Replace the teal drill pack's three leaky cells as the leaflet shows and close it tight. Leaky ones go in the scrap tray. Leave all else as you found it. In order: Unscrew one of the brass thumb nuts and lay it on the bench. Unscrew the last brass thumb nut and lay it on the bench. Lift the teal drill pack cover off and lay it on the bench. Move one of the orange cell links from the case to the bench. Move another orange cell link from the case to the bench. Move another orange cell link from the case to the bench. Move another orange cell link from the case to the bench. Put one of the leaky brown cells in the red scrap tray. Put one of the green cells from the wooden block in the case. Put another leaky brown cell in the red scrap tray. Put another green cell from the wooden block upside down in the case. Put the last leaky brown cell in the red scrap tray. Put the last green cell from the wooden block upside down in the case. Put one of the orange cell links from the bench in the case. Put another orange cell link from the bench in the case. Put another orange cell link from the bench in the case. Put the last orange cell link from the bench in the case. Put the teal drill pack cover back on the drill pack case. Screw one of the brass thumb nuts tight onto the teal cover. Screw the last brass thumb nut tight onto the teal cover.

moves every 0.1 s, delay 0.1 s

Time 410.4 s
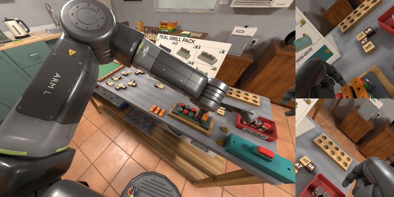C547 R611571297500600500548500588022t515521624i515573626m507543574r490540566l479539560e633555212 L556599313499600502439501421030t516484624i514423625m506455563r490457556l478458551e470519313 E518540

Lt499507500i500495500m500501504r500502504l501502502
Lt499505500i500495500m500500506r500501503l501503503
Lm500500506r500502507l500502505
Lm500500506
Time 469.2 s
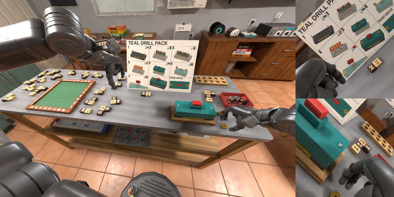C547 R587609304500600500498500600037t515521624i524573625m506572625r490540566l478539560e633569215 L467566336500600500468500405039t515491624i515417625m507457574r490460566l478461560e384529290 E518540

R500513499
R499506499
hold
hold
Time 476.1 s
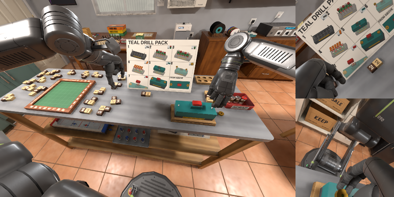C547 R572588318500600500452500412016t515530624i524561625m506561625r490543555l478542550e603540270 L467566336500600500468500405039t515491624i515417625m507457574r490460566l478461560e384529289 E518540

R500504499
R501504499
R501504498
R501504498
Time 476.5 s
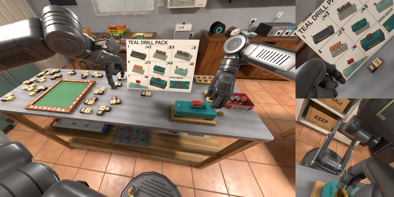C547 R572590318500600500452500412016t515530624i524561625m506561625r490543555l478542550e603541270 L467566336500600500468500405039t515491624i515417625m507457574r490460566l478461560e384529289 E518540

R501503499
R501503499
R500503499
R500503499
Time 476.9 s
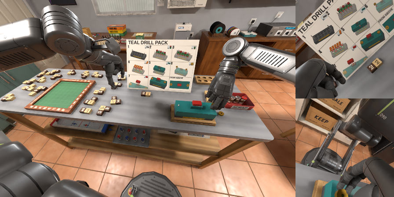C547 R572591318500600500452500412016t515530624i524561625m506561625r490543555l478542550e603542270 L467566336500600500468500405039t515491624i515417625m507457574r490460566l478461560e384529289 E518540

R501503499
R501503499
R501504498
R500503499
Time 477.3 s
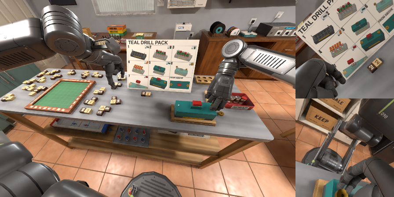C547 R572593318500600500452500412016t514530624i524561625m506561625r490543555l478542550e603542270 L467566336500600500468500405039t515491624i515417625m507457574r490460566l478461560e384529289 E518540

hold
hold
R501500499500510500500
R501500499500521500500e511499490
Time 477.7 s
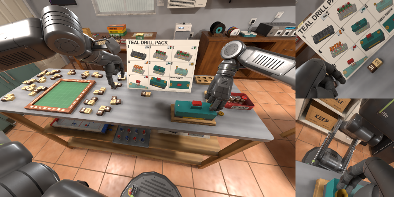C547 R572594318500600500452500412016t514530624i524561625m505561625r490543555l478542550e604543270 L467566336500600500468500405039t515491624i515417625m507457574r490460566l478461560e384529289 E518540

R501500499501535500500t501516495i497490497m501492497
R500499499501545500500e527497474
R500500499500551500500
R500500500500553500500e531497463
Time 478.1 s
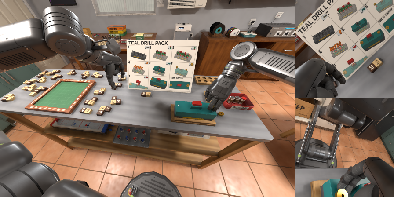C547 R572594319501600500418501443016t514530624i523561625m507561625r490543555l478542550e613543261 L467566336500600500468500405039t515491624i515416625m507457574r490460566l478461560e384529290 E518540

R500500500500553500500
R501500500501554501500e528493457
R501500499501553501500
R501499499501553500500e518484459 Le500500500
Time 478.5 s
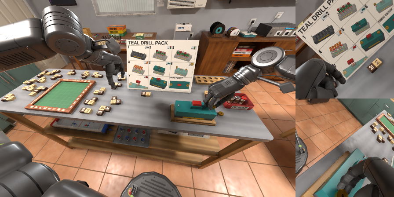C547 R572594319501600499400501499016t513530624i523561625m507561625r490543555l478542550e620541251 L467566336500600500468500405039t515491624i515417625m507457574r490460566l478461560e384529290 E518540

R501500499501552500500t503517495
R501500499501551500500e505472470
R500500499501547500500
R500499499500542500500e490460487
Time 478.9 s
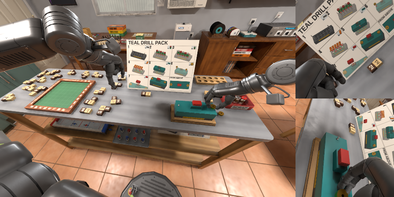C547 R572594319500600500422500562016t513530624i523561625m507561625r490543555l478542550e625535237 L467566336500600500468500405039t515491624i515417625m507457574r490460566l478461560e384529290 E518540

R501500499500539500500
R501500498500537500500
R500500498500536500500e486476503
R500500498499537500500t504517495e494495508
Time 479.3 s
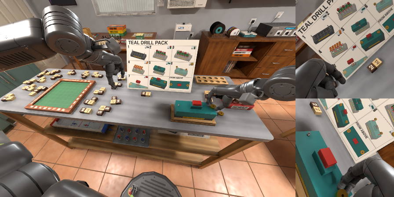C547 R572594319500600500469500595016t513530624i523561625m507561625r490543555l478542550e619518234 L467566336500600500468500405039t515491624i515416625m507457574r490460566l478461560e384529290 E518540

R500500499500543500500e500511515
R501500499500549500500e497514524
R500500499500553500500
R500500499500554500500
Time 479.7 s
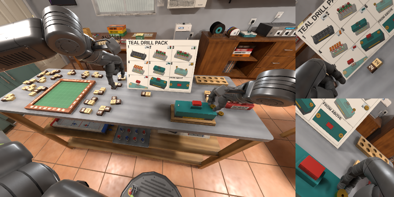C547 R572594319500600500515500599016t514530624i523561625m507561625r490543555l478542550e619521238 L467566336500600500468500405039t515491624i515417625m507457574r490460566l478461560e384529290 E518540

R500500499499554499500
R500500499499554499500e463488540
R500500499499554499500
R499500499499553500500
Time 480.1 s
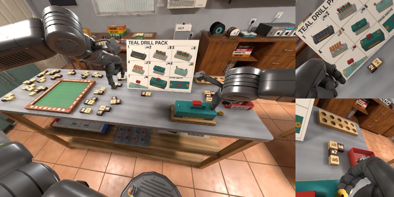C547 R572594319500600501580500560016t514530624i523561625m507561625r490543555l478542550e605517255 L467566336500600500468500405039t515491624i515417625m507457574r490460566l478461560e384529290 E518540

R499500499499553500500e466501533
R499500498499553500500e467500528
R499500498499554500500e468501525
R499500499499552500500
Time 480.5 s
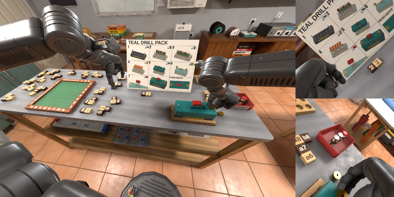C547 R573594319500600501600500496016t514530624i523561625m507561625r490543555l478542550e594517266 L467566336500600500468500405039t515491624i515417625m507457574r490460566l478461560e384529290 E518540

R499499499499543501500
R499500499500531501500
R499500498500517501500
hold
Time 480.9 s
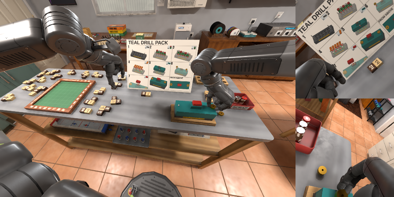C547 R573594319500600501585500447016t514530624i523561625m507561625r490543555l478542550e590520271 L467566336500600500468500405039t515491624i515417625m507457574r490460566l478461560e384529289 E518540

hold
Rt503516495i499491497m499493497
Rt501508498i499495498m500496498
Rt499500500i499500500m501500500
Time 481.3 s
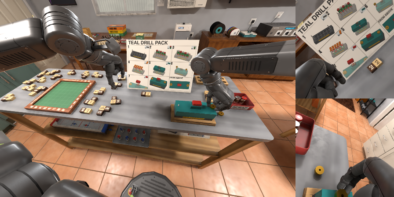C547 R572594319500600500583500445016t515530624i524561625m506561625r490543555l478542550e589520271 L467566336500600500468500405039t515491624i515417625m507457574r490460566l478461560e384529289 E518540

R500500498500498500500t500499500i499501500m500501500
Rt500498500i500501500m500501500
R500499499500497500500t500498500i500501500m500502500
R500499499500496501500t500496500i500502500m500504500
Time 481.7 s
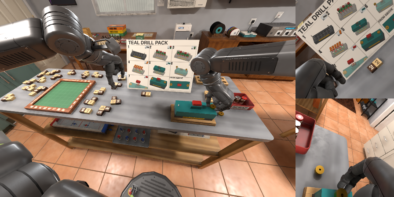C547 R572594319501600500584500446021t515528624i524564626m507563625r490543555l478542550e590520271 L467566336500600500468500405039t515491624i515417625m507457574r490460566l478461560e384529289 E518540

R500499499500489501500t500495500i500507499m500509500r500499502l500499501
R501499498500480500500i500508499m500508500r500498506l501498505
R501499499500464500500t500498500i500505500m500504500r500499504l500498504e508489488
R501499499500450500500i500501500r500499507l501498506
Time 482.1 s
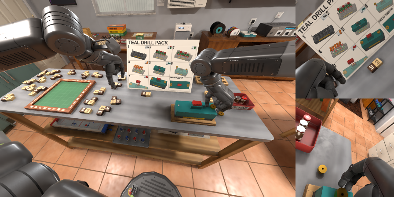C547 R572594319500600500593500462033t515523624i524571625m507571625r490541559l478540553e592518268 L467566336500600500468500405039t515491624i515417625m507457574r490460566l478461560e384529289 E518540

R501498499500441500500
R500498498500439500500i500499500r500499505l501500504e532493469
R500499498500438500500r500500502l500500502
R500499498500439500500e541503460
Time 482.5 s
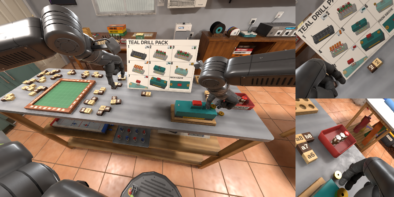C547 R572594319500600500597500526033t515523624i524571625m507571625r490540565l479539558e599515261 L467566336500600500468500405039t515491624i515417625m507457574r490460566l478461560e384529289 E518540

R501499499501439501500
R501499499501439501500e542516455
R501499499501442501500
R501499499500446500500
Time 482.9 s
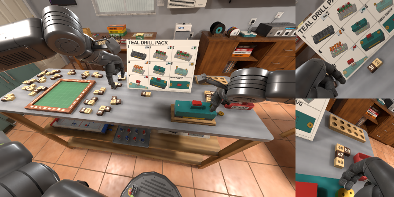C547 R572594319500600499549500587033t515523624i524571625m507571625r490540566l478539559e614519246 L467566336500600500468500405039t515491624i515417625m507457574r490460566l478461560e384529290 E518540

R501499499500451500500e522517472
R501499500500455501500
R501499500501458501500e515524487
R501499500501459501500e516539495
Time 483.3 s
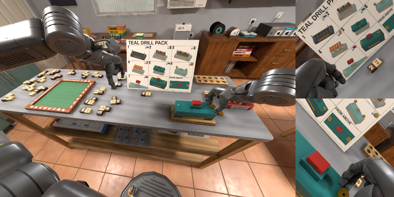C547 R572594319501600499485501599033t515523624i524571625m507571625r490540566l478539559e622525235 L467566336500600500468500405039t515491624i515417625m507457574r490460566l478461560e384529290 E518540

R502499500500458501500e514543501
R502499499500457501500
R501499499500454500500
R500500499500450500500
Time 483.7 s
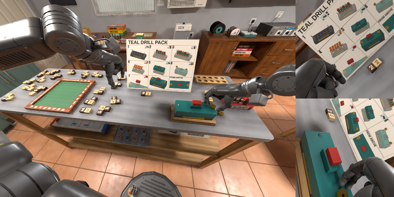C547 R572594319500600500436500577033t515523624i524571625m507571625r490540566l478539559e627538234 L467566336500600500468500405039t515491624i515417625m507457574r490460566l478461560e384529289 E518540

R499499500500446500500
R499499500500442500500e481513542
R499499499500439500500
R500499499500438500500e469503547
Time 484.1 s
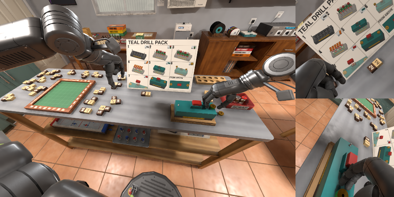C547 R572594319500600500402500520033t515523624i524571625m507571625r490540566l478539559e624546246 L467566336500600500468500405039t515491624i515417625m507457574r490460566l478461560e384529289 E518540

R500500499500437500500
R500499499500438499500
R499499499500443499500e463499538
R500499499500453499500
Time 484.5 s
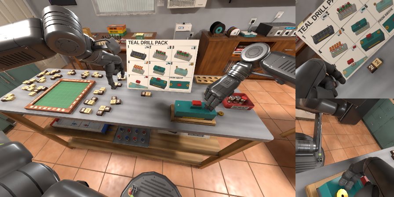C547 R572594318499600500423499436033t515523624i524571625m507571625r490540566l478539559e609548266 L467566336500600500468500405039t515491624i515417625m507457574r490460566l478461560e384529289 E518540

R501499499500468499500e479491517
R501499499500483498500
hold
R501499499
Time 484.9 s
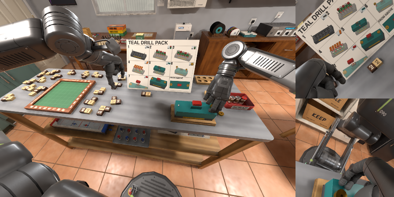C547 R572594318499600500451499413033t515523624i524571625m507571625r490540566l478539559e604546270 L467566336500600500468500405039t515491624i515417625m507457574r490460566l478461560e384529289 E518540

hold
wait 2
R501499499500501500500t500505500i500495500m499495500
R501499499500502500500
Rt500505500i500495500m500495500
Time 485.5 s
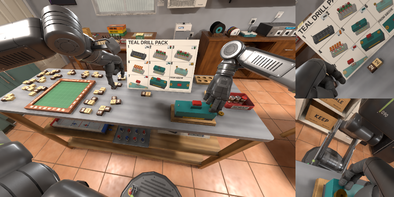C547 R572594319500600500452500412031t515524624i524570625m507570625r490540566l478539559e604545270 L467566336500600500468500405039t515491624i515417625m507457574r490460566l478461560e384529289 E518540

R501499499500502500500t500504500i500495500m500495500
R501499498500502500500t500504500i500495500m500495500
R500499498500504500500t500499500i500495500m500495500
R500499498501509500500i500499500m500497500
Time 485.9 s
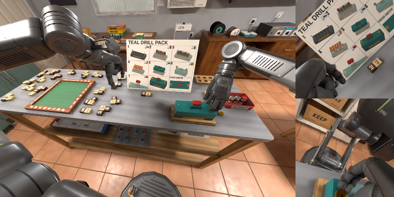C547 R572594319500600500449500414020t515528625i524563626m506563625r490540566l478539559e604546270 L467566336500600500468500405039t515491624i515417625m507457574r490460566l478461560e384529289 E518540

R500499499501517501500t501508498i500498499m500498499
R501499499501530501500t502516496i499495498m500496498r500500497l501501498e518499484
R501499499500543500500t502519494i498492497m500493496
R501499498500550500500t503517495i498491497r500500497l501501497
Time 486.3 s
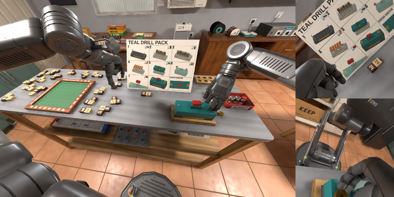C547 R572594319500600500433500426017t514529624i524562625m506561625r490540565l479539559e608546267 L467566336500600500468500405039t515491624i515417625m507457574r490460566l478461560e384529289 E518540

R501499498500553501500t503517495i498490497m499492497r500500497e532499463
R501499498500553501500m499493497l500500498
R501499498500553500500r500500497l500500498
R500499499501553500500l500500498e524493458
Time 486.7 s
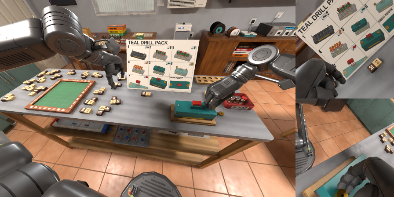C547 R572594319500600500401500483016t513530624i523562625m506561625r490540561l479540556e619545254 L467566336500600500468500405039t515491624i515417625m507457574r490460566l478461560e384529289 E518540

R500499499501553500500r500501497l500501498
R500498499501552500500e515482463
R501499499501550500500t504517495r500501498l500501498
R500499499501547500500e502471477
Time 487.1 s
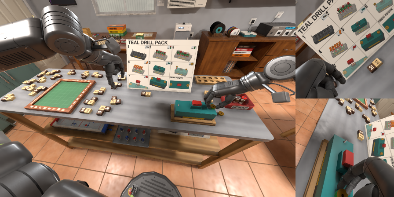C547 R572594319501600499413501549016t513530624i523562625m506561625r490541558l479541553e626541240 L467566336500600500468500405039t515491624i515416625m507457574r490460566l478461560e384529289 E518540

R500499498501544500500r499501498l500501498
R500498498501542500500
R500499498500541500500e494482499
R500499499500541500500e496495506
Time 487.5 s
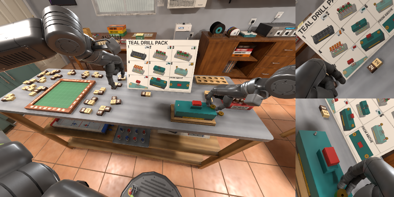C547 R572594319500600500454500589016t514530624i523562625m506561625r490542556l478542551e626532233 L467566336500600500468500405039t515491624i515417625m507457574r490460566l478461560e384529290 E518540

R500499499500544500500e495503515
R500499499500548499500
R500499499500552499500
R499499499500553499500
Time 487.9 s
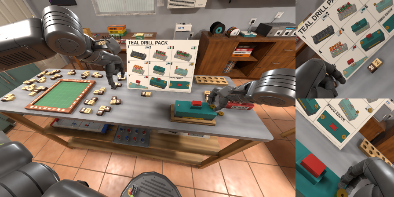C547 R572594319499600499509501600016t514530624i523562625m506561625r490542556l478542551e624530237 L467566336500600500468500405039t515491624i515417625m507457574r490460566l478461560e384529290 E518540

R499499499500553499500e469483540
R500499499500553499500
R500499499500554499500
R499499499499553499500e462489537
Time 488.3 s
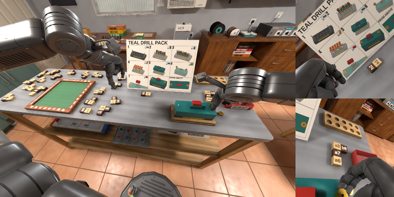C547 R572594319499600500570501571016t513530624i523562625m506561625r490542556l478542551e614525251 L467566336500600500468500405039t515491624i515417625m507457574r490460566l478461560e384529290 E518540

R500499499499553499500
R500498499499553499500e465496530
R499499499499554499500e468499526
R500499499499553500500t505517495r500501500e468498523
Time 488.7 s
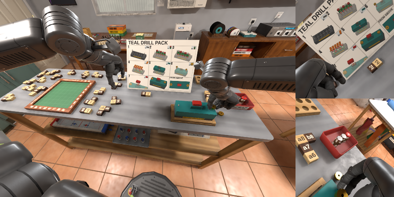C547 R572594319500600501599500511016t513530624i523562625m506561625r490542556l478542551e601522264 L467566336500600500468500405039t515491624i515417625m507457574r490460566l478461560e384529290 E518540

R500499499499546500500e472494516
R500498499499537500500
R499498499500523500500
hold
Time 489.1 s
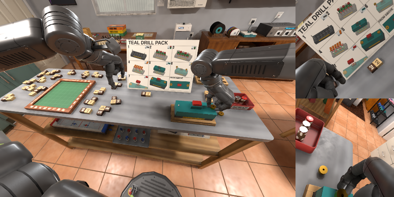C547 R572594319500600500588500453016t514530624i524562626m506561625r490543556l478542551e592521270 L467566336500600500468500405039t515491624i515417625m507457574r490460566l478461560e384529289 E518540

hold
hold
hold
hold
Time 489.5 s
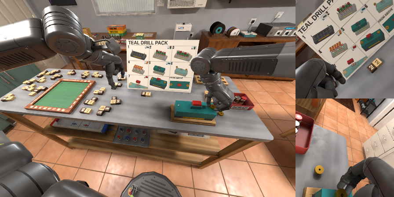C547 R572594319500600500583500445016t515530624i524562626m506561625r490543556l478542551e591522271 L467566336500600500468500405039t515491624i515417625m507457574r490460566l478461560e384529289 E518540

Rt502511497i499492497m500496498
R500499499500499500500t500502500i500498500m500499500
R501499499500498500500t500499500i500501500m500501500
Rt500498500i500501500m500501500
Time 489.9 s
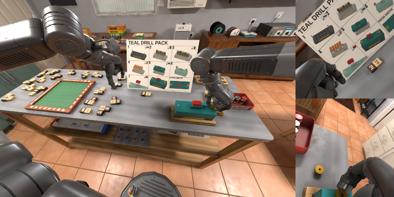C547 R572594319500600500584500446018t515529624i524564626m506562625r490543556l478542551e591522271 L467566336500600500468500405039t515491624i515417625m507457574r490460566l478461560e384529289 E518540

R501499499500498500500t500498500i499502500m500502500
R501499499500496500500t500498500i499502500m500502500
R501499498500489500500t500495500i499507500m500507500r500499502l500499501
R501499498500480500500i500505500r500497503l501497503
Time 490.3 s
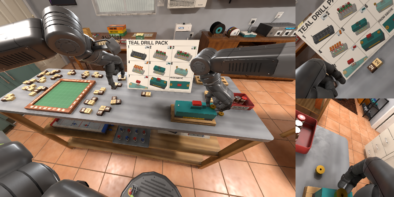C547 R572594319500600500587500451025t515526624i523567626m506565625r490542556l478542551e591521271 L467566336500600500468500405039t515491624i515417625m507457574r490460566l478461560e384529289 E518540

R501499498500464501500r500498506l500499504
R501499499500450501500m501502500r500499504l500499503e518488480
R500499499500442500500r500500503l501499505
R500499499500439500500i500500499r500500502
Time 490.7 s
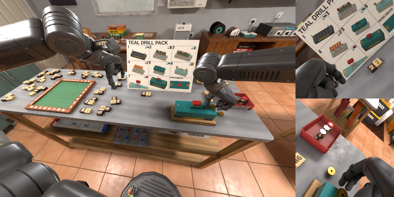C547 R572594319500600500600500496032t515523624i523570626m506570625r490540561l478540555e595519266 L467566336500600500468500405039t515491624i515417625m507457574r490460566l478461560e384529289 E518540

R500499498500438500500r500500502l501500504e536499465
R501499498501438500500r500500502l500500502
R501499498501439500500r500500502e542510456
R501499499500439501500r500500502
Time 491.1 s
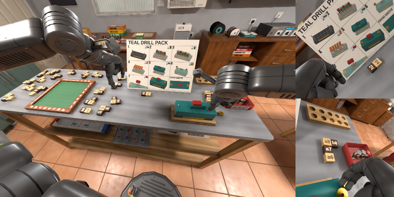C547 R572594319500600500572500569032t515523624i523570625m507570625r490540564l479539559e608518254 L467566336500600500468500405039t515491624i515417625m507457574r490460566l478461560e384529289 E518540

R501499499500442501500e535519458
R501499499500444501500
R501499499501449501500
R501498500501454501500
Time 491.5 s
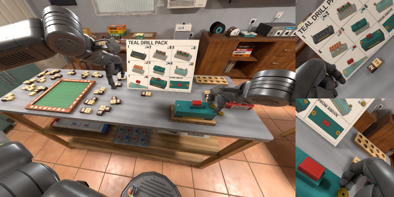C547 R572594319501600499505501600032t515523624i523570625m507570625r490540566l479539559e621524239 L467566336500600500468500405039t515491624i515417625m507457574r490460566l478461560e384529290 E518540

R501499500501458501500
R501499500500460501500
R501500500500459500500
R501499500500458500500
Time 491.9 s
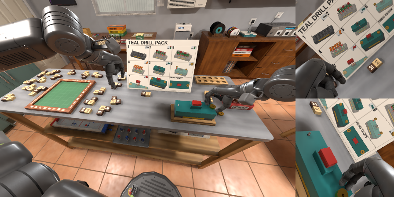C547 R572594319500600500453500588032t515523624i523570625m507570625r490540566l479539559e626532233 L467566336500600500468500405039t515491624i515417625m507457574r490460566l478461560e384529290 E518540

R501499499500455500500
R500499499500451500500
R500500499500446500500e489518533
R499500500500442501500
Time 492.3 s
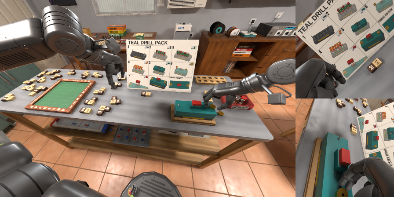C547 R572594319501600500411501546032t515523624i523570625m507570625r490540566l479539559e626541238 L467566336500600500468500405039t515491624i515417625m507457574r490460566l478461560e384529290 E518540

R499499500500440501500e475509546
R499499499500438500500
R500498499500438499500e465503546
R500499498500438499500
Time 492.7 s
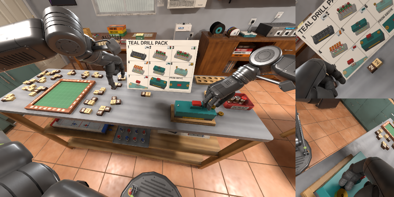C547 R572594319500600500404500471032t515523624i523570625m507570625r490540566l479539559e618545254 L467566336500600500468500405039t515491624i515417625m507457574r490460566l478461560e384529289 E518540

R500499499500443499500e463499539
R500500499500454499500
R501499499500468499500
R501499499500484499500
